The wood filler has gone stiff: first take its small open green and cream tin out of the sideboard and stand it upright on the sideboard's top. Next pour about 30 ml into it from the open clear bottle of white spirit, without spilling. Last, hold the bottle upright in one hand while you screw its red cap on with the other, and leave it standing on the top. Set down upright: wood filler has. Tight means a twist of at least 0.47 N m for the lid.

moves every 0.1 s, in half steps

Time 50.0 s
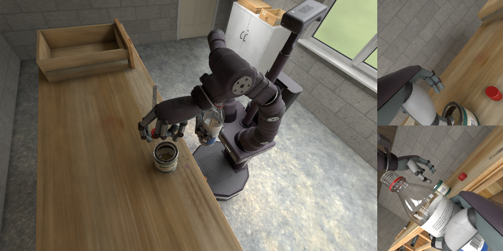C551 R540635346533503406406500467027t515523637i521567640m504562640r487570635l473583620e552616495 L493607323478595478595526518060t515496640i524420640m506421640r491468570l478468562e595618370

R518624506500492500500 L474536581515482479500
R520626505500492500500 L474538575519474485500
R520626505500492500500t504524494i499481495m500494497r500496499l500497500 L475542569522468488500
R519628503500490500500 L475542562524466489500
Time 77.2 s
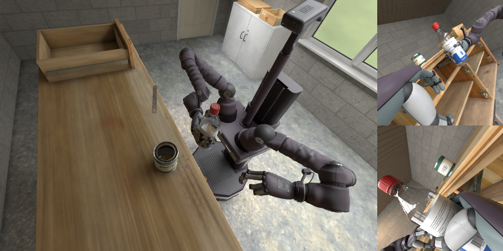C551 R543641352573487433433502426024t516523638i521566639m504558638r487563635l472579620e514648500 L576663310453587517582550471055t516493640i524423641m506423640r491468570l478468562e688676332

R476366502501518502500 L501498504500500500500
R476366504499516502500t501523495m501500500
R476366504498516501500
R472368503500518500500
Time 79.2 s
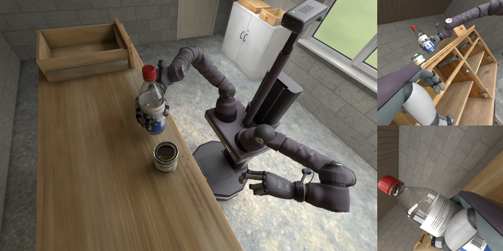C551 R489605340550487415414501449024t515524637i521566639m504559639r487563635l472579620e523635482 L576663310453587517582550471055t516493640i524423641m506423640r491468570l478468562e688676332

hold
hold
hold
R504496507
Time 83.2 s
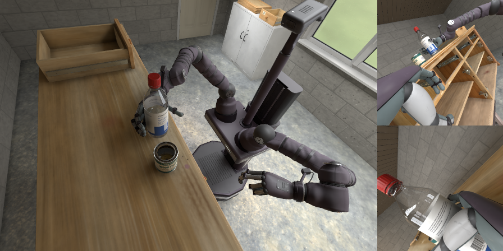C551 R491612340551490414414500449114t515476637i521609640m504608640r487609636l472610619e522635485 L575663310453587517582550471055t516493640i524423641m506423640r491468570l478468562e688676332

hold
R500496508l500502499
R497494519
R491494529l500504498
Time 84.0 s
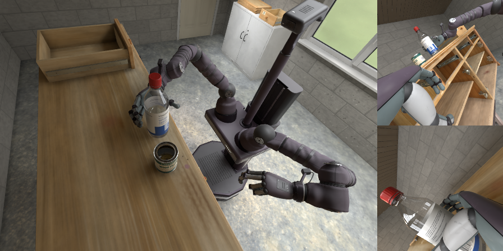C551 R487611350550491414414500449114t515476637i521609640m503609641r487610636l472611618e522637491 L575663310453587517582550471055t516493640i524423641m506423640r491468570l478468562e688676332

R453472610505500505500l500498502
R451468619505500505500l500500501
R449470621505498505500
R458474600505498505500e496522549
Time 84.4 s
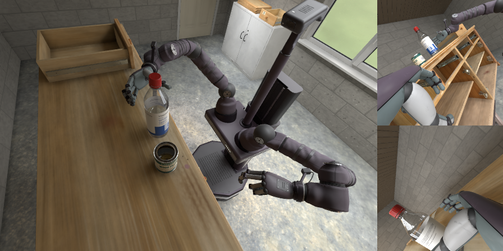C551 R478606370550495414414500450114t515476637i521609640m503609641r487610636l472610619e522639502 L575663310453587517582550471055t516493640i524423641m506423640r491468570l478468562e688676332

R473484563e495518528
R491492527e497510511
R500496508500500500500e499504502 L503498503
hold
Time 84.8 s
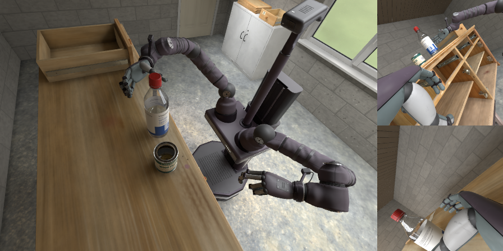C551 R475605375551497414414500449114t515476637i521609640m503609641r487610636l472610619e521641506 L575663310453587517582550471055t516493640i524423641m506423640r491468570l478468562e688676332

hold
hold
hold
hold
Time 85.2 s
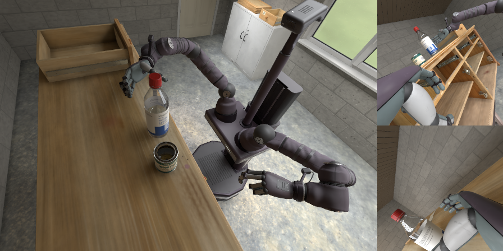C551 R476605375551497414414500449114t515476637i521609640m503609641r487610636l472610619e521641506 L575663310453587517582550471055t516493640i524423641m506423640r491468570l478468562e688676332

hold
hold
hold
hold
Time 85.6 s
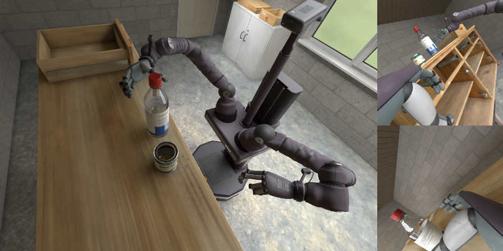C551 R476605375551497414414500449114t515476637i521609640m503609641r487610636l472610619e521641506 L575663310453587517582550471055t516493640i524423641m506423640r491468570l478468562e688676332

hold
hold
hold
hold
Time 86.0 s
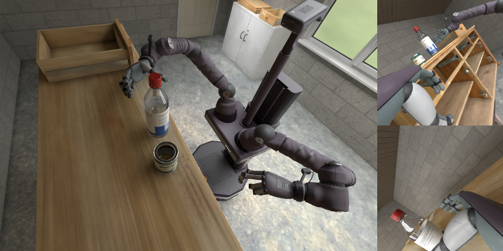C551 R476605375551497414414500449114t515476637i521609640m503609641r487610636l472610619e521641506 L575663310453587517582550471055t516493640i524423641m506423640r491468570l478468562e688676332

hold
hold
hold
hold
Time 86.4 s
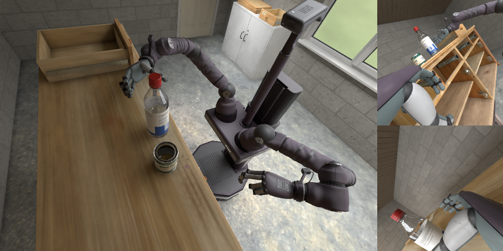C551 R476605375551497414414500449114t515476637i521609640m503609641r487610636l472610619e521641506 L575663310453587517582550471055t516493640i524423641m506423640r491468570l478468562e688676332

hold
hold
hold
hold
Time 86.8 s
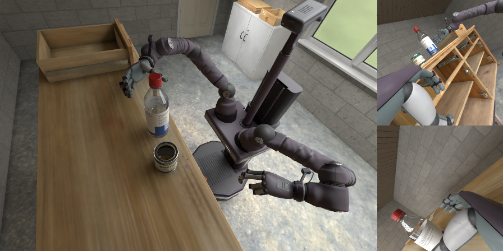C551 R476605375551497414414500449114t515476637i521609640m503609641r487610636l472610619e521641506 L575663310453587517582550471055t516493640i524423641m506423640r491468570l478468562e688676332

hold
hold
hold
hold
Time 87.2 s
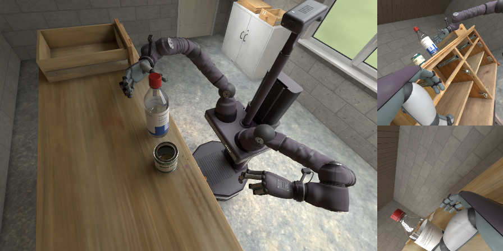C551 R476605375551497414414500449114t515476637i521609640m503609641r487610636l472610619e521641506 L575663310453587517582550471055t516493640i524423641m506423640r491468570l478468562e688676332

hold
hold
hold
hold
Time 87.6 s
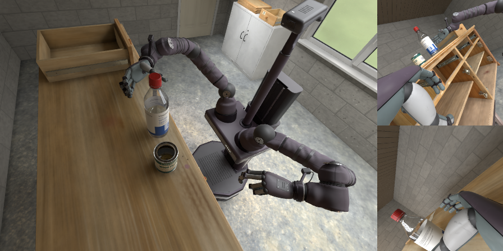C551 R476605375551497414414500449114t515476637i521609640m503609641r487610636l472610619e521641506 L575663310453587517582550471055t516493640i524423641m506423640r491468570l478468562e688676332

hold
hold
hold
hold
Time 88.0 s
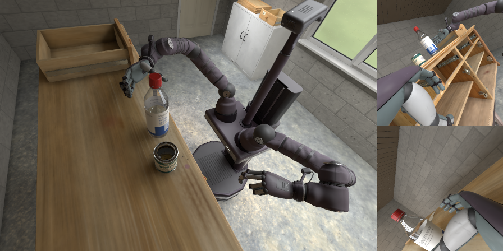C551 R476605375551497414414500449114t515476637i521609640m503609641r487610636l472610619e521641506 L575663310453587517582550471055t516493640i524423641m506423640r491468570l478468562e688676332

hold
hold
hold
hold
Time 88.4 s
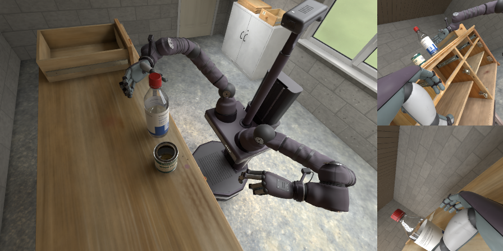C551 R476605375551497414414500449114t515476637i521609640m503609641r487610636l472610619e521641506 L575663310453587517582550471055t516493640i524423641m506423640r491468570l478468562e688676332

done
